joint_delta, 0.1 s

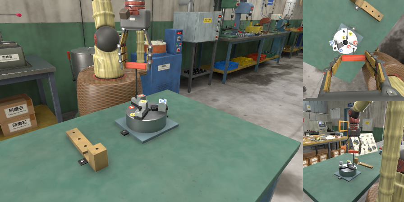R joints -9 -18 30 111 0 57 -138, 414 64 222, 0 0 -100, -54 -84 -1, 79. Torso joints 154. Camera 1087 -90 388, -87 28 -41, 30 96 2

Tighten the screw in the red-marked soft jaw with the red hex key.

R500503503501498496498490
